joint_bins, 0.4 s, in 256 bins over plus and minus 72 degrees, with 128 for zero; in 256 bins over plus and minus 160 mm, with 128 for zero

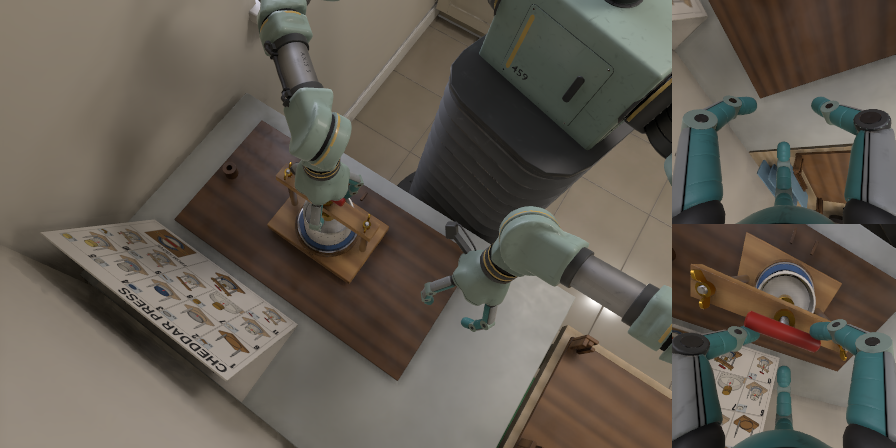R joints 101 27 -101 97 -112 100 119, 507 -108 217, 0 0 -100, -15 99 0, 63, tips 0 -38 141, 36 19 141, -34 19 141. L joints 113 42 -118 131 -126 80 -90, 442 179 200, 29 -3 -96, -89 -38 -25, 70, tips 0 43 146, 37 -21 145, -37 -22 145. Torso joints 439. Base. Camera 705 174 1031, -22 -27 -94, -78 63 0

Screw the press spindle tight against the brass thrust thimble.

137 126 114 128 142 114 132 107 128 128 128 126 128 128 128 128 128 128 128 128 128 128 128 128 124 128 128 128 128 128 128 128 128 128 128 128 128 128
